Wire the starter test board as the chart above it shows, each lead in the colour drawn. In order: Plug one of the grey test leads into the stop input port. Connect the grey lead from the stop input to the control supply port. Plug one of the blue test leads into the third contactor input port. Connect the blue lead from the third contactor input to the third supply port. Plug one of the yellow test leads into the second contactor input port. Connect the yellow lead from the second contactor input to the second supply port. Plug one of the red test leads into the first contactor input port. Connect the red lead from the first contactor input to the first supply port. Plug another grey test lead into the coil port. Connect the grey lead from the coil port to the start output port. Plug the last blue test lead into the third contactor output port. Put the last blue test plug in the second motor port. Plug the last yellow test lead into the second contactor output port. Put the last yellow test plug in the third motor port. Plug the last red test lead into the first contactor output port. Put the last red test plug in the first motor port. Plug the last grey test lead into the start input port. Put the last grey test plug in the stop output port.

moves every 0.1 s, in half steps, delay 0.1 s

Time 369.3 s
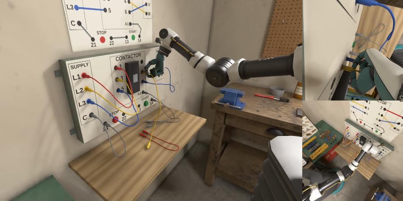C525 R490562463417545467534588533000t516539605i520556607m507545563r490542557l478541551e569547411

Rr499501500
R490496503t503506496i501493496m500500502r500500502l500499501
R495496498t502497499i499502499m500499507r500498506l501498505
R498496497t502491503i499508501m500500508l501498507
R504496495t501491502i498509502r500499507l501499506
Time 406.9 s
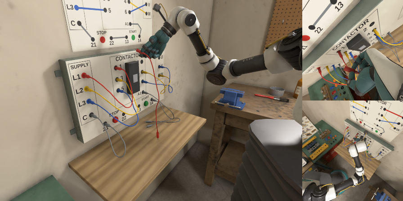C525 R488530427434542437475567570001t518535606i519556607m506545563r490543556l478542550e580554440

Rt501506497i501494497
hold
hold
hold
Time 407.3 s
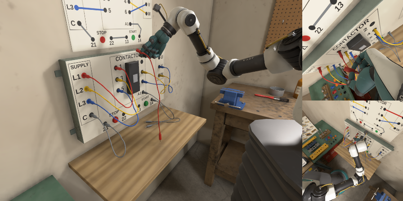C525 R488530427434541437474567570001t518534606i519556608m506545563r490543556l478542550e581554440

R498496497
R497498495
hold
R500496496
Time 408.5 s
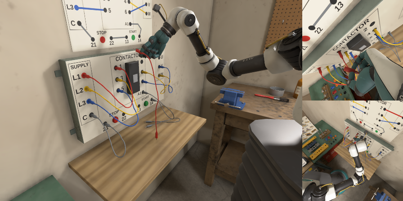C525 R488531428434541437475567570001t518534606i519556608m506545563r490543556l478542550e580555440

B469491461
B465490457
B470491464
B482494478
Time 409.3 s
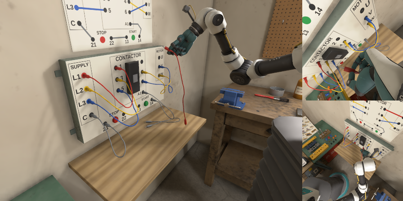C525 R517531444426541446484567572001t518534606i519556608m506545563r490543556l478542550e610556443

hold
hold
hold
hold
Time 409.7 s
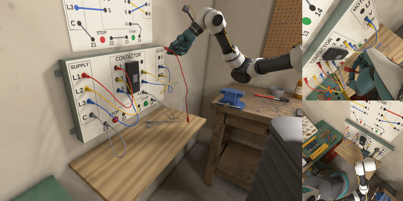C525 R519530445426541446484567573001t518534606i519557607m506545563r490543556l478542550e613554445

hold
hold
hold
hold
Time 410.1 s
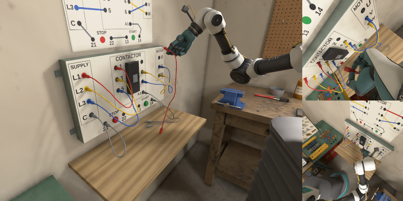C525 R518530445426541446484567573001t518534606i519557607m506545563r490543556l478542550e612555444

R503496498
hold
hold
hold
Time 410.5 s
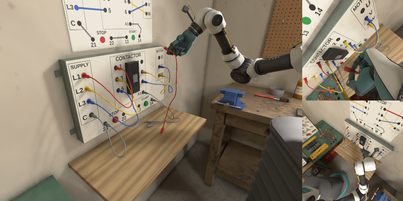C525 R518530445426541446484567572001t518534606i519557607m506545563r490543556l478542550e612555445

R468496477493508504500
R436496456485518506500
R410498438479524507500i501493497
R401500434477526508500t501509496i502491496
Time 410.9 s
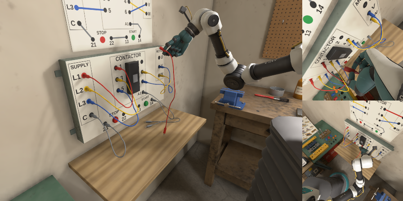C525 R511530440421535449487571569001t518534606i519557607m506545563r490543556l478542550e601560438

R404498432475526509500t501510495i502490495
R412498435478526510500t501512494i502489493
R428496446482522508500t501514493i502487492
R443496456485518506500t502515492i503486491
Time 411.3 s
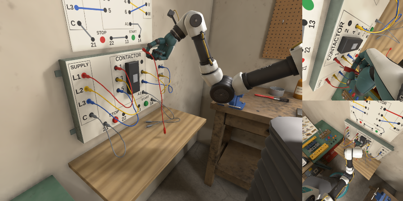C525 R491530428412523459493581559001t518535606i519556608m506545563r490543556l478542550e576566412

R451496466487514505500t501513493i502488492
R453498467487514505500t500508496i501492495
R453496467490514506500t500506497i500493496
R454496464490514506500
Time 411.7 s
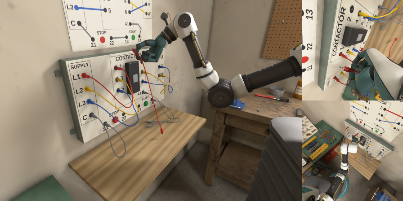C525 R481530422407516466496586551001t518535606i519556608m506545563r490543556l478542550e567565399

R468508472489510501500
R489524485489506497500i501494496
R507540501492502493500
R518550508492498491500
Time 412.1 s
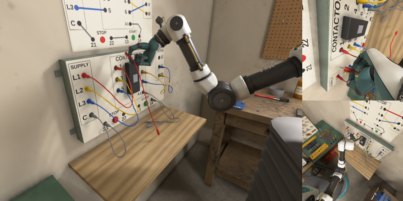C525 R475533418405513471499589545001t518534606i519557607m506545563r490543556l478542550e564564391

R533546525491498489500
R554532550490498490500
R570518571487498493500t501507497i502493496
R577510583485498494500
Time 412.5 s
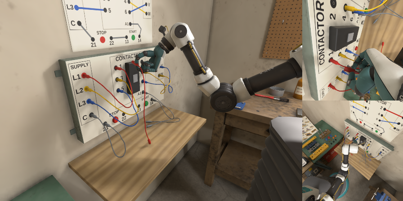C525 R483542426407518469505592539001t518534606i519557607m506545563r490543556l478542550e571569399

R580510588484498493500t501509496i502491495
R576510590482498492500t501510495i501490494
R558512587479496487500t501512494i501489493
R536512583477494479500t502513493i502487492
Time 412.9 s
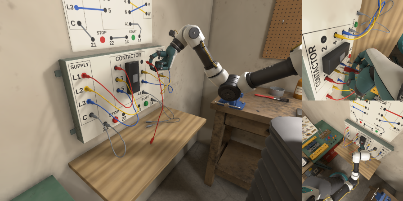C525 R498545444408518466509596528001t518535606i519556607m506545563r490543556l478542550e590569424

R503508570481494479500t501512494i502489493
R475504553490496487500t501507497i502493496
R467500530497498495500i501493496
Rt501509496i500491495
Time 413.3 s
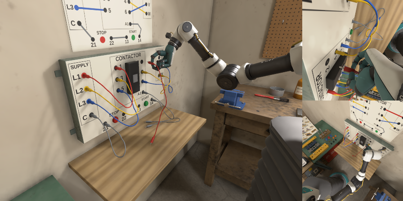C525 R497547457412524460519597517001t518535606i520557607m506545563r490543556l478542550e591558433

Rt501510495i501490494
Rt501506497i501494496
hold
R501496497
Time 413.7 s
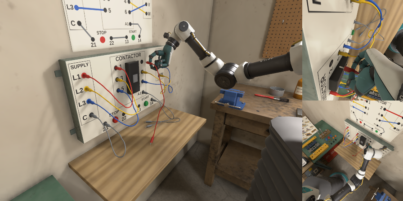C525 R496547458412525460519597518001t518535606i519557607m506545563r490543556l478542550e588557432

hold
hold
hold
hold
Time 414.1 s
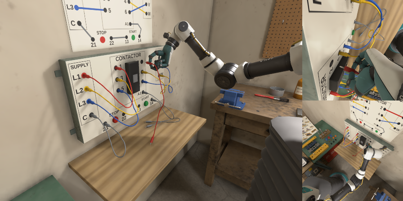C525 R496547458412525460519597518001t518535606i519557607m506545563r490543556l478542550e587557432

R500496500
R484498509499502498500
R470498517497504495500
R471500514
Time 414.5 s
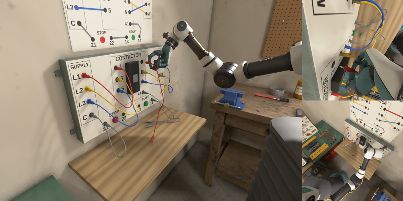C525 R494547460411525461520596517001t519535606i519557607m506545563r490543556l478542550e586556431

R483498507t501508496i501492496
R495496503t501507497i501493497
Ri501493496
Rt501508496i502491495
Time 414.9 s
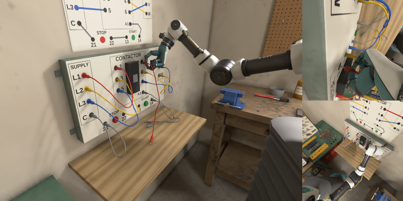C525 R491548461412526461522596516001t518535606i519557607m506545563r490543556l478542550e581552429

Rt501510495i502490494
Rt501511494i502488493
Rt502513493i503487492
Rt502514493i501485491
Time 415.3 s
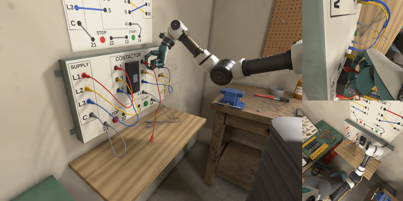C525 R491548462412526462522596516001t518535606i522557608m506545563r490543556l478542550e581551429

Ri500485490
Rt503513493i503487492
R502498496t503514493i503486491
hold
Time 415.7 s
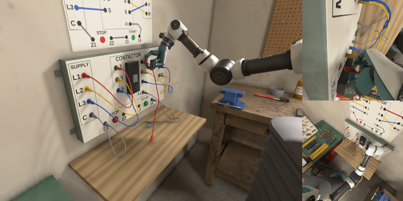C525 R490548462411526462522596516001t518535606i519556607m506545563r490543556l478542550e580551429

Ri503486491
hold
hold
hold
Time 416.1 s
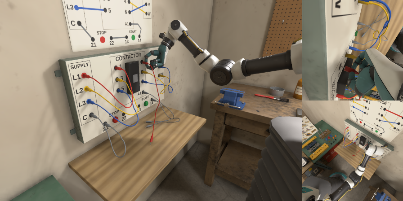C525 R490548462411526462522596516001t518535606i519556607m506545563r490543556l478542550e581551429

hold
R508496493
R510496490
R510496490t502513493i503488492
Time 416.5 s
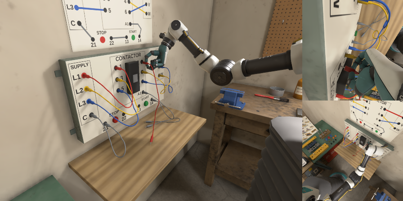C525 R491548462411526462522596516001t518535606i519556607m506545563r490543556l478542550e581552429

Rt501508496i501492495
Rt500506498i501494497
Rt501506498
Ri501493496
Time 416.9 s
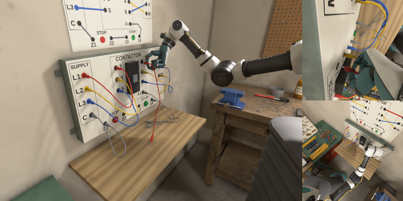C525 R492548461411526462522596516001t518535606i519557608m506545563r490543556l478542550e582553429

hold
hold
R505494497
hold
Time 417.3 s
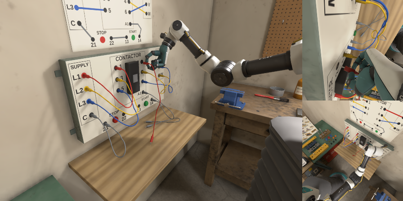C525 R492548461412526462522596516001t518534606i518556608m506545563r490543556l478542550e582553429

hold
hold
R500496500504494507500
R498496505509490511500
R495498507
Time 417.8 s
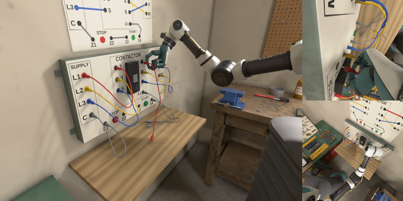C525 R492548461412525461520596517001t518534606i519556608m506545563r490543556l478542550e583553430

R494496506
hold
hold
hold
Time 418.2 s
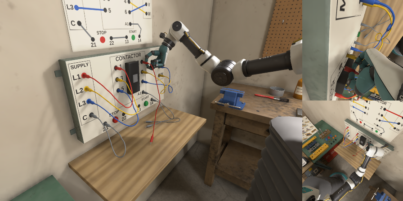C525 R491548462412524459516597520001t518534606i519556608m506545563r490543556l478542550e583553430

hold
hold
hold
hold
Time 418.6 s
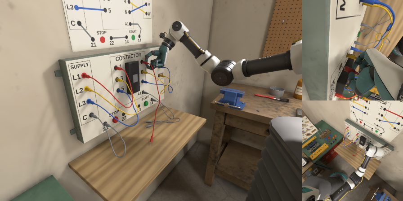C525 R491548462412524459516597520001t518534606i519556608m506545563r490543556l478542550e583553430

R499496498
hold
R499496498
Rt501507497
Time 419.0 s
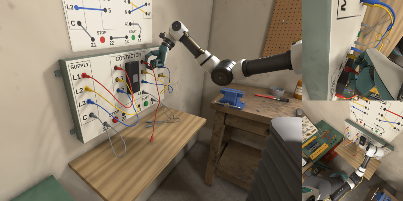C525 R491548463412524459516597520001t518534606i519556608m506545563r490543556l478542550e582552430

hold
Rt501509496i502491494
Rt501510495i502490493
R502496496t502512494i503488492
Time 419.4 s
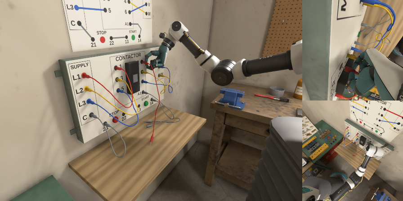C525 R490548463412524459516597520001t518535606i519556608m506545563r490543556l478542550e582552430

R506496494t502514493i503487491
R509496492t502513494i503488492
R510496490t502508497i502492495
R508496491t501505498i501493496
